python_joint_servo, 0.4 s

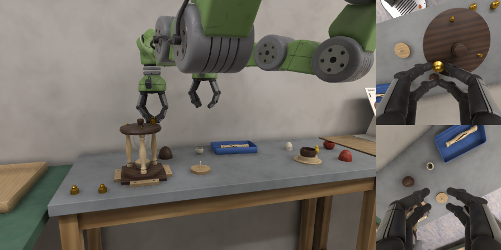R joints -2 15 72 26 120 148 -93, 593 -175 227, 0 1 -100, -82 -58 0, 32, tips 19 -24 146, 18 24 146, -18 24 146, -18 -23 146. L joints -17 33 52 17 46 -128 -66, 627 30 188, 0 0 -100, 63 78 0, 18, tips 18 16 146, 18 -18 147, -18 -7 143, -18 7 143. Torso joints 823. Base. Camera -131 440 334, 79 -58 -20, -60 -80 -1
right.servo_j([-0.042, 0.264, 1.260, 0.447, 2.098, 2.584, -1.622])
right.gripper.move(0.032)
right.move_thumb(0.019, -0.024, 0.146)
right.move_index(0.018, 0.024, 0.146)
right.move_middle(-0.018, 0.024, 0.146)
right.move_ring(-0.018, -0.023, 0.146)
left.servo_j([-0.300, 0.583, 0.913, 0.290, 0.797, -2.237, -1.152])
left.gripper.move(0.018)
left.move_thumb(0.018, 0.016, 0.146)
left.move_index(0.018, -0.018, 0.147)
left.move_middle(-0.018, -0.007, 0.143)
left.move_ring(-0.018, 0.007, 0.143)
torso.move(0.823)
base.move(0.000, 0.000, 0.000)

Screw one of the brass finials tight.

right.servo_j([-0.042, 0.262, 1.262, 0.447, 2.098, 2.585, -1.622])
right.move_thumb(0.019, -0.025, 0.146)
right.move_middle(-0.018, 0.023, 0.146)
left.servo_j([-0.320, 0.504, 0.888, 0.476, 0.887, -2.375, -2.004])
left.gripper.move(0.003)
left.move_thumb(0.018, 0.005, 0.143)
left.move_index(0.018, -0.002, 0.141)
left.move_middle(-0.018, -0.003, 0.141)
left.move_ring(-0.018, 0.003, 0.141)
